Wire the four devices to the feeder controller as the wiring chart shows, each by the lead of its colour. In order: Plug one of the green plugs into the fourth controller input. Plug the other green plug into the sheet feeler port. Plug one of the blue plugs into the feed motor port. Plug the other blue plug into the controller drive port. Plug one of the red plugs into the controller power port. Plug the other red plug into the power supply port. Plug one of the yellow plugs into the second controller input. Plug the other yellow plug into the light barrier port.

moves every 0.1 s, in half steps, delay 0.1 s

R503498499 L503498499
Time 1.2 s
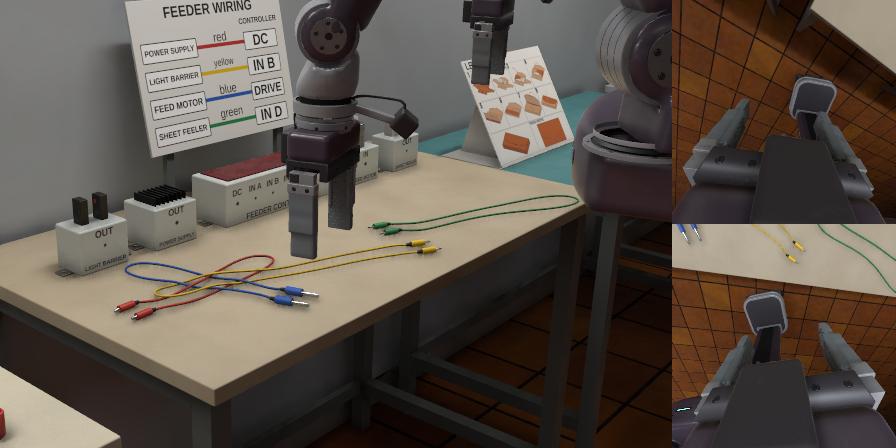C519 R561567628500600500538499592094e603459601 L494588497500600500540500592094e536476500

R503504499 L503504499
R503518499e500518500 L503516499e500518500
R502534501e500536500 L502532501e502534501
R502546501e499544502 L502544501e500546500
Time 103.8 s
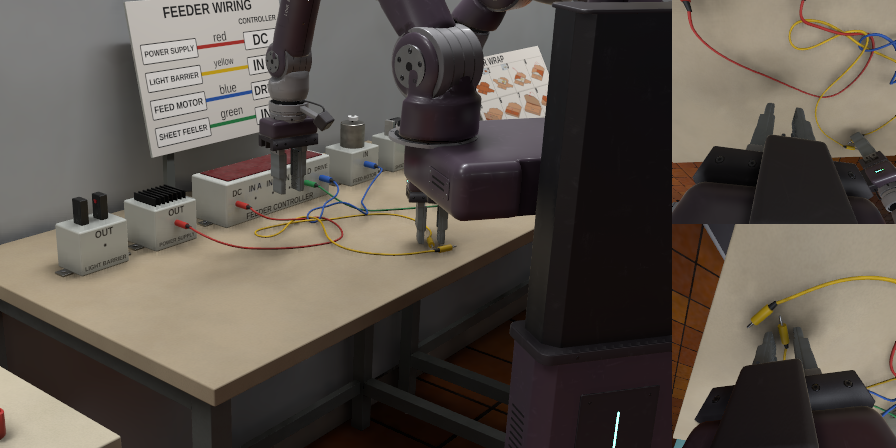C519 R547651661501600500400501495028e569529644 L479621650500600500582500557028e498501627

R503506499
L503498499
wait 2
R503502499
R503500499500500500472
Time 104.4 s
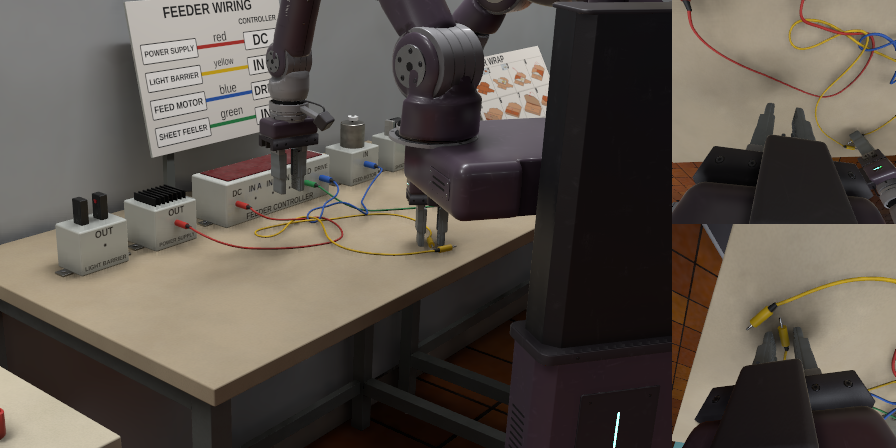C519 R547652661500600500400500495028e569529644 L479621650500600500582500557028e498501627

hold
hold
hold
R503498499
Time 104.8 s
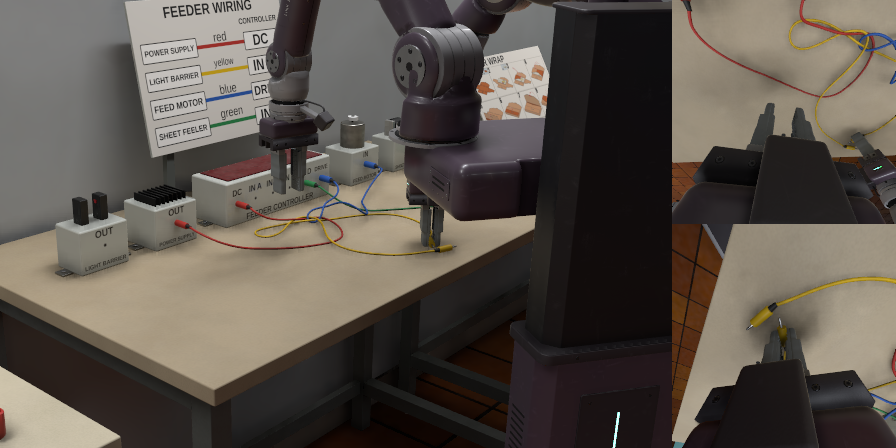C519 R547652661500600500400500495011e570529644 L479621650500600500582500557028e498501627

R503490499
R503476499
R505458502500506500500
R513450506500514500500
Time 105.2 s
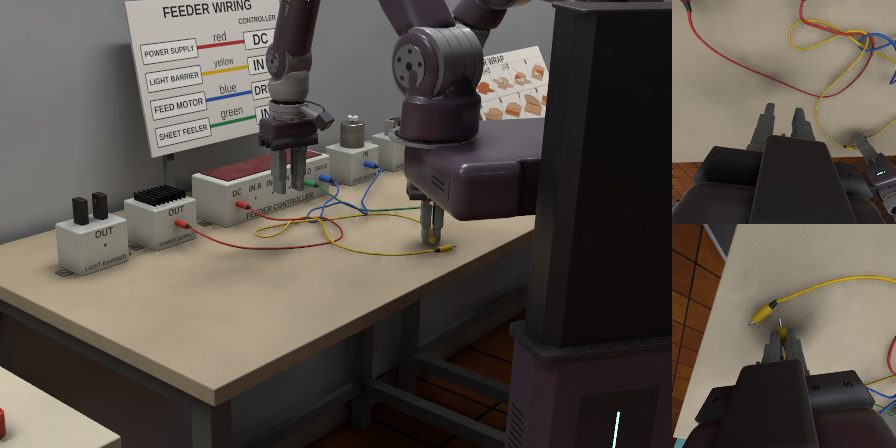C519 R547645661500600501400500498011e571525644 L479621650500600500582500557028e498501627

R516460509500532500500
R518474513500552500500
R519484515498562499500
R519488515498562499500
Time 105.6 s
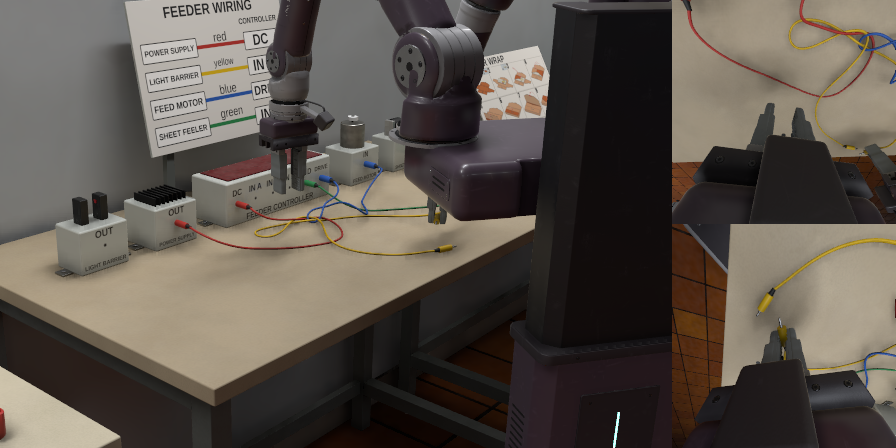C519 R551640664500600500407500537011e575519645 L479621650500600500582500557028e498501627

R519490515500562500500
R521490516500564500500
R522490514501562498500
R522490514501562498500
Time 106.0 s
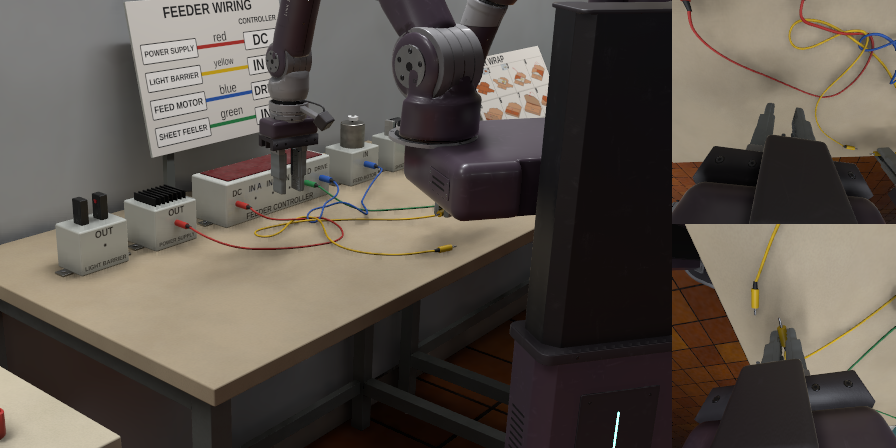C519 R555639668500600500431500572011e578518647 L479621650500600500582500557028e498501627

R521490516500564500500
R521492516500564500500
R521492516500562500500
R521490516500562500500
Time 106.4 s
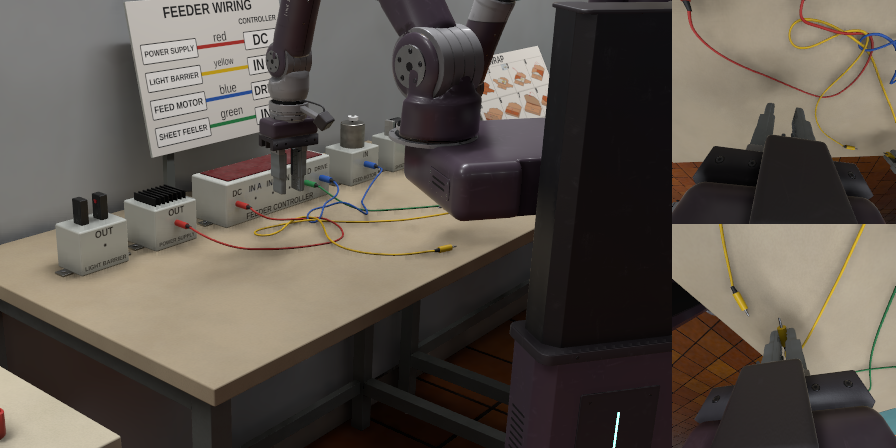C519 R560637672500600500479500598010e581516649 L479621650500600500582500557028e498501627

R522490514500562500500
R521490516501564498500
R521490516501564498500
R521490516500562500500
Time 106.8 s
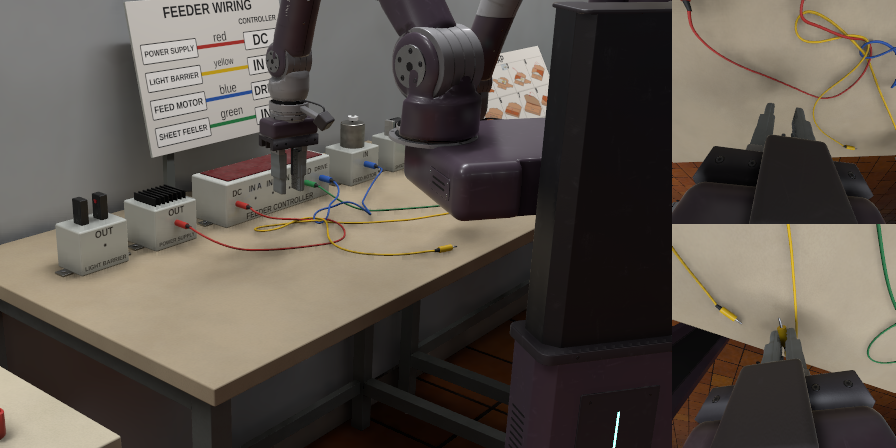C519 R564635676500600500527500596010e584514651 L479621650500600500582500557028e498501627

R519490515500562500500
R519492515500564500500
R522492514500564500500
R522490514500562500500
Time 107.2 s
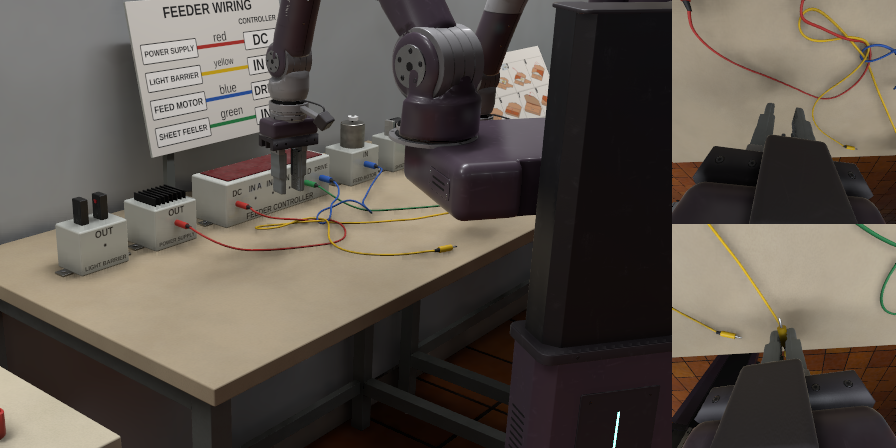C519 R567633679500600500565500576010e588513653 L479621650500600500582500557028e498501627

R521490516500562500500
R519492515500560500500
R518492513500552500500
R516492509500542500500
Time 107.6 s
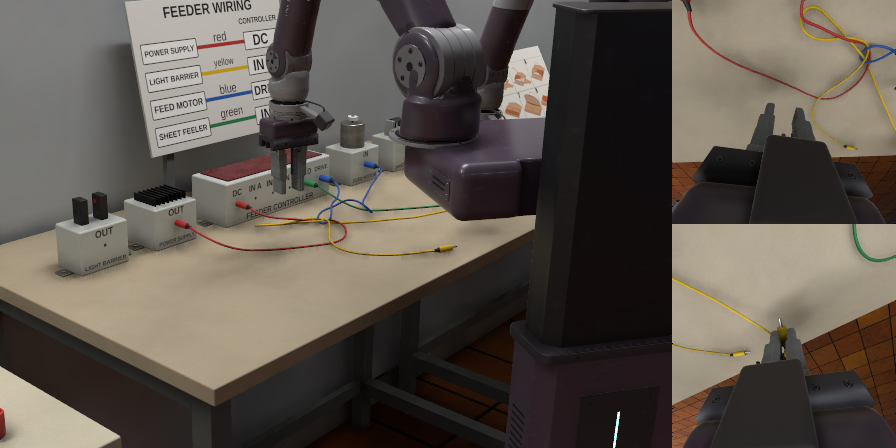C519 R572632683500600500593500537010e591512655 L479621650500600500582500557028e498501627

R511494505501528498500
R507496503501516498500
R504498502502508501500
hold
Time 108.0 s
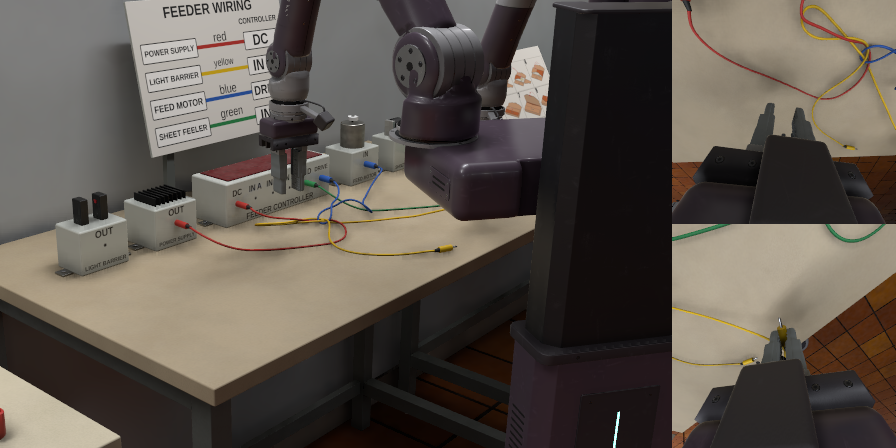C519 R573631684500600500597500526011e592512655 L479621650500600500582500557028e498501627

hold
B500500501
B501501507
B503504518
B505506532
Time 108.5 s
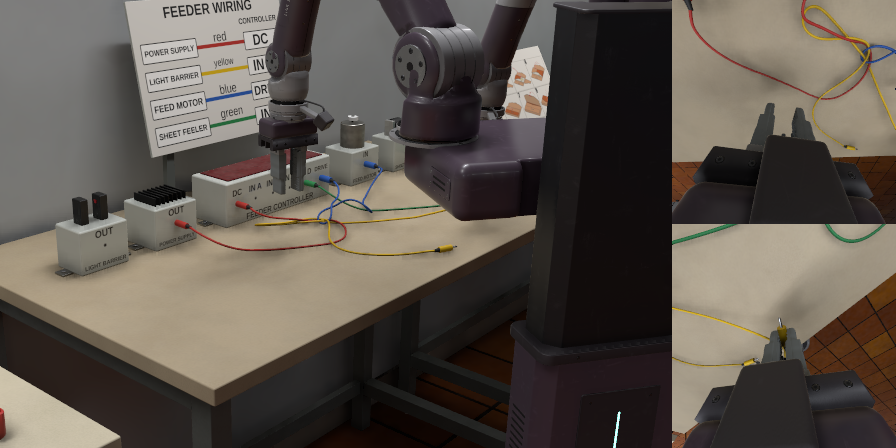C519 R570631684500600501596500528011e589512656 L477621648500600500581500559028e495501625

B506508544
B508511554
B509513563
B509513569
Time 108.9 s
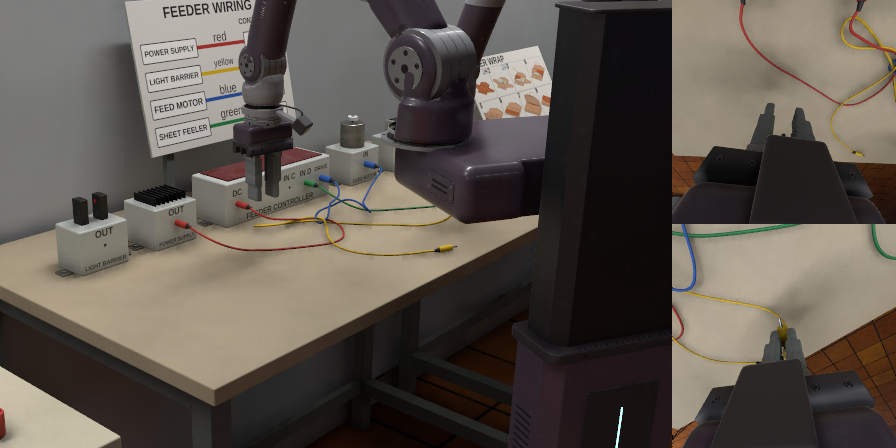C519 R547631682500600500590500543011e571512657 L462621632500600500570500571028e484501612

B510514573
R503498497 B510514574
B510514572
B510514569
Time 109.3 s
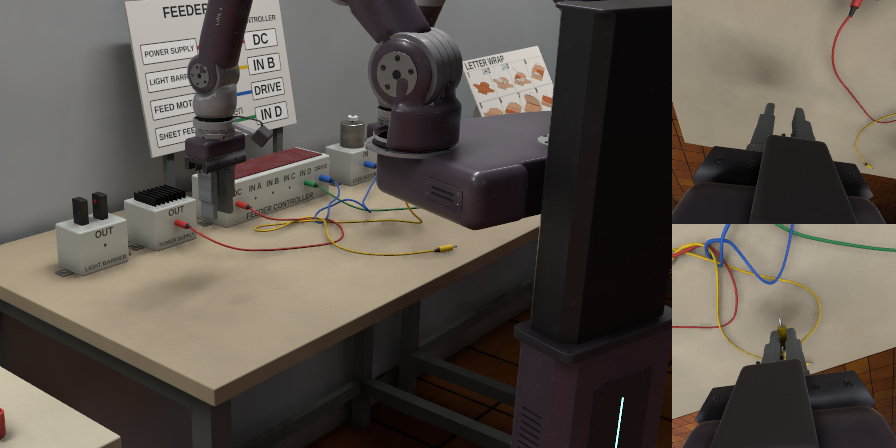C519 R521631674500600501580500560011e546512654 L447621608500600500555500583028e472501591

B509512563
B507510554
B506509544
B505507533
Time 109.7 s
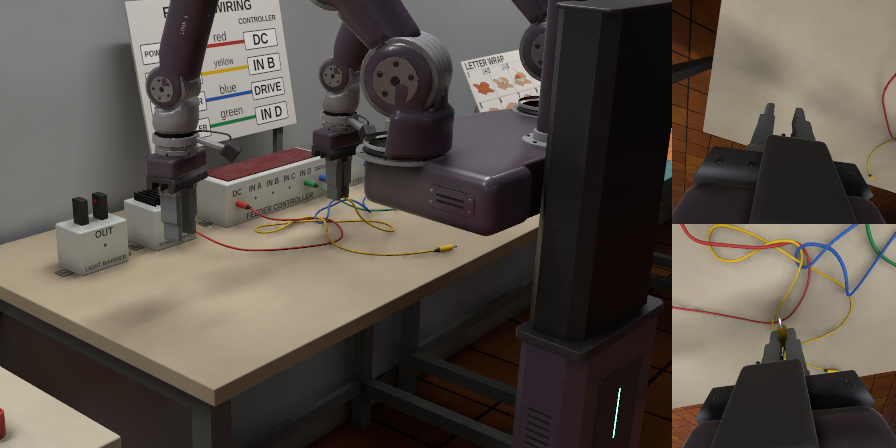C519 R498631663500600501568500574011e529512649 L438621585501600500539500592028e466501573

B503503519
hold
hold
hold
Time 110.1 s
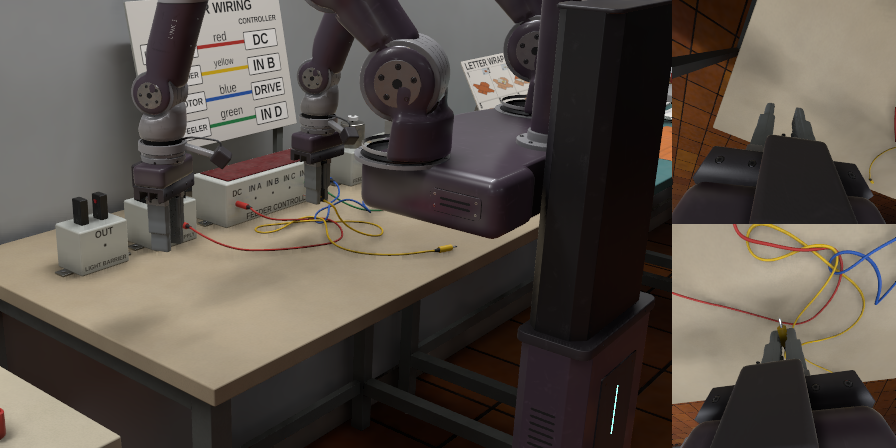C519 R493631660500600501564500577011e525512648 L436621578500600500534500594028e465501570

hold
hold
R500500509
R500502524
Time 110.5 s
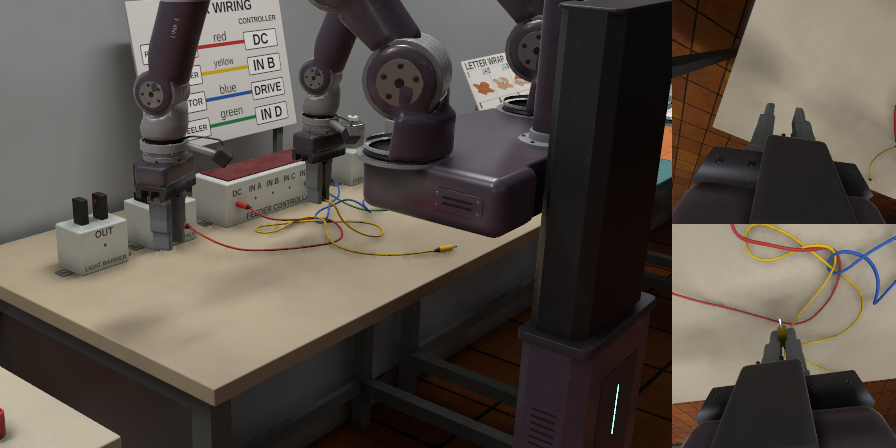C519 R493631660500600501564500577011e525512648 L436621579500600500535500594028e465501570

R499506546
R497510565
R494514583
R489516594
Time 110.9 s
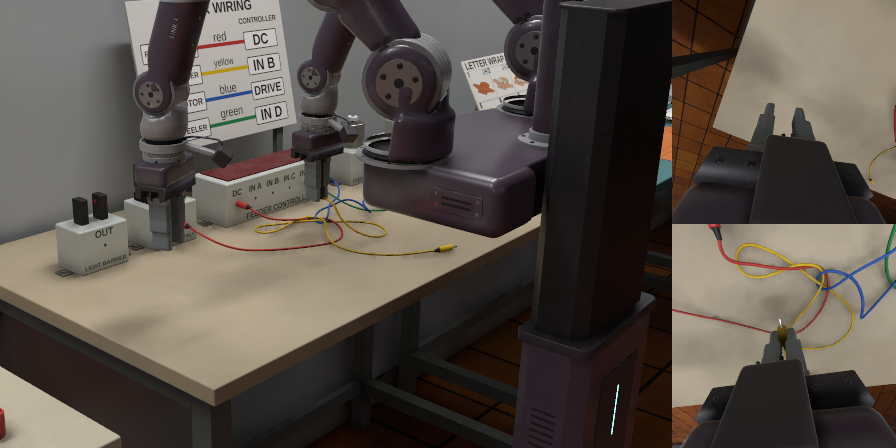C519 R492634674500600500564500577011e525517657 L436621579500600500535500594028e465501570

R474522587
R462528575
R458528556502500501500
R459522538
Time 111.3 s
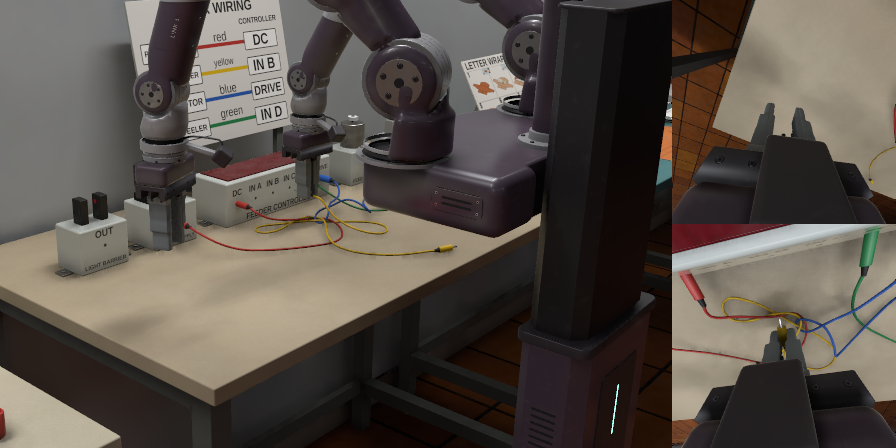C519 R485640690501600499564500577011e522528666 L436621579500600500535500594028e465501570

R469512526
R482504516
R492502507
hold
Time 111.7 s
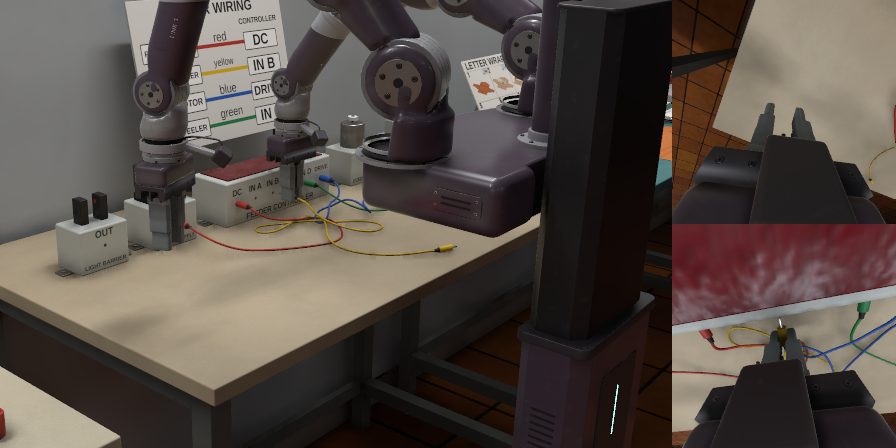C519 R479642695500600500564500577011e520534667 L436621579500600500535500594028e465501570

hold
hold
hold
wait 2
R496498505
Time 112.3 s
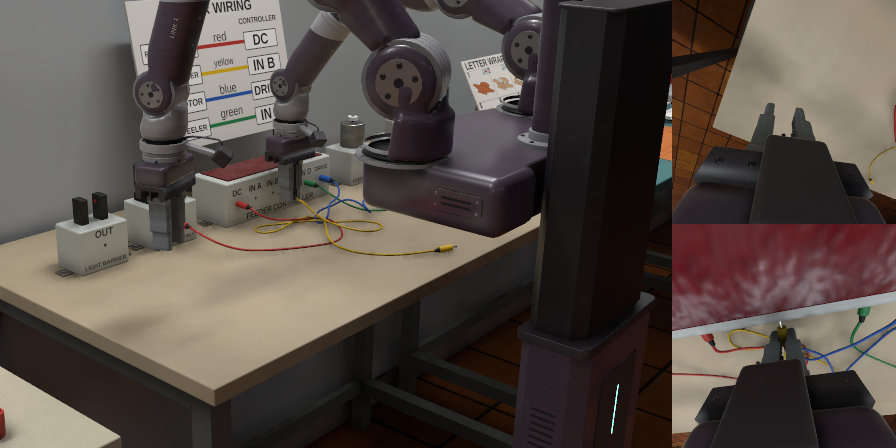C519 R479642695500600500564500577011e520534667 L436621579500600500535500594028e465501570

R490498509
R492498507
R495500506
R491498509
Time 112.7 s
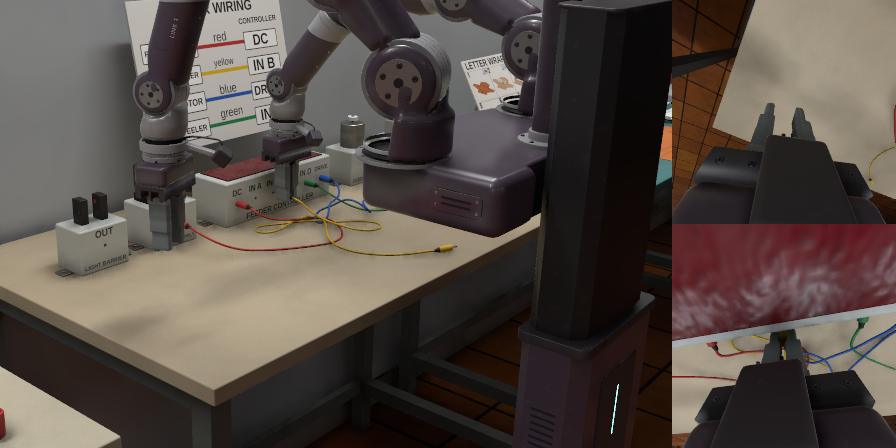C519 R477642696500600500564500577011e520536668 L436621579500600500535500594028e465501570

R490496509
R489496510
R485496513
R482496516
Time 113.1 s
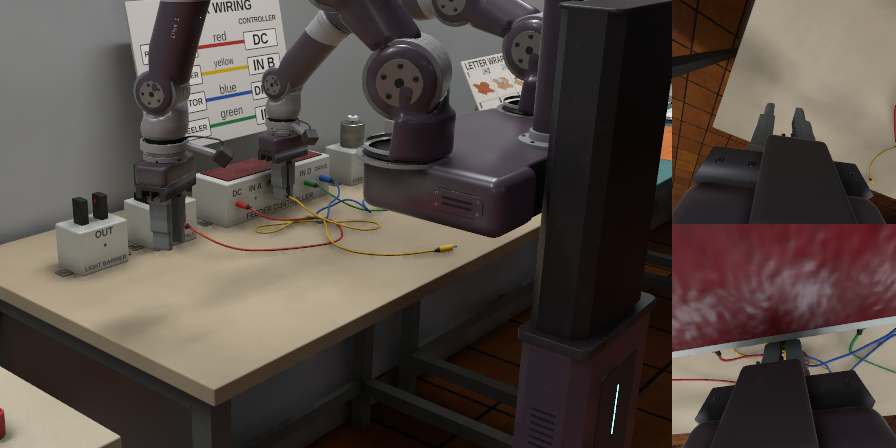C519 R475642698501600499564500577011e519539669 L437621579500600500535500594028e465501570

R482496516
R483496514
hold
R496496505
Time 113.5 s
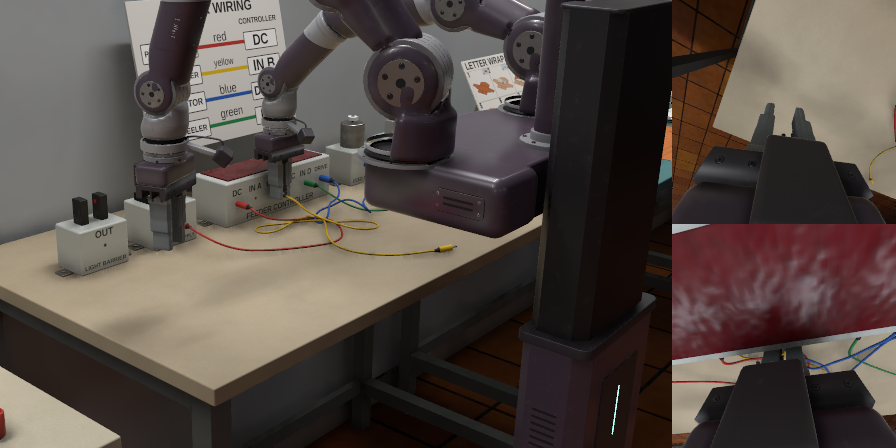C519 R474642699502600499564499577011e518542669 L437621579500600500535500594028e465501570

R500496500
R503496497
R504496495
hold
